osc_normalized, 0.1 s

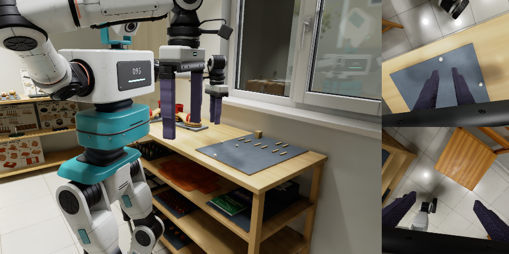R 459 -277 319, 0 0 -100, 0 -100 0, 128. L 349 306 178, -1 0 -100, -75 67 1, 29. Base. Camera 687 -775 472, -37 89 -28, 92 39 1

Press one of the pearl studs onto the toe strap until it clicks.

[0.000, 0.000, 0.000, 0.000, 0.000, 0.000, -1.00, 0.016, -0.020, -0.128, -0.005, -0.004, -0.021, 0.54, 0.000, 0.000, 0.000]
